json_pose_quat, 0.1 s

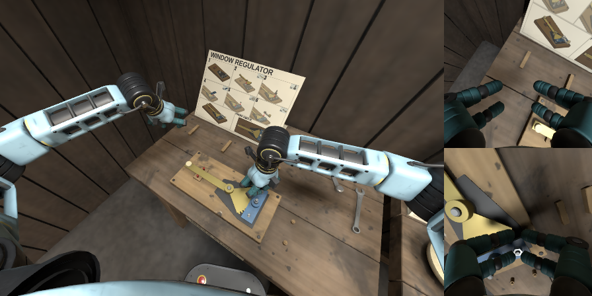R 401 -62 847, 0 0 -100, 62 -78 0, 7, tips 19 -12 109, 19 12 109, -19 11 109, -19 -11 109. L 561 267 945, 49 -4 -87, 6 -99 8, 40, tips 19 28 112, 19 -28 112, -19 -28 112, -19 28 112. Base. Camera 129 14 1369, 62 10 -77, 17 -99 0
{"right": {"position": [0.401, -0.062, 0.847], "rotation": [0.000, 0.944, 0.330, 0.001], "gripper": 0.007, "thumb": [0.019, -0.012, 0.109], "index": [0.019, 0.012, 0.109], "middle": [-0.019, 0.011, 0.109], "ring": [-0.019, -0.011, 0.109]}, "left": {"position": [0.561, 0.267, 0.945], "rotation": [0.032, 0.966, 0.039, 0.253], "gripper": 0.040, "thumb": [0.019, 0.028, 0.112], "index": [0.019, -0.028, 0.112], "middle": [-0.019, -0.028, 0.112], "ring": [-0.019, 0.028, 0.112]}, "base": [0.000, 0.000, 0.000]}

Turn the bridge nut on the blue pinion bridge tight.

{"right": {"position": [0.401, -0.062, 0.842], "rotation": [0.000, 0.944, 0.329, 0.001]}, "left": {"thumb": [0.019, 0.029, 0.112], "index": [0.019, -0.028, 0.113], "middle": [-0.019, -0.029, 0.113], "ring": [-0.019, 0.029, 0.112]}, "base": [0.000, 0.000, 0.001]}
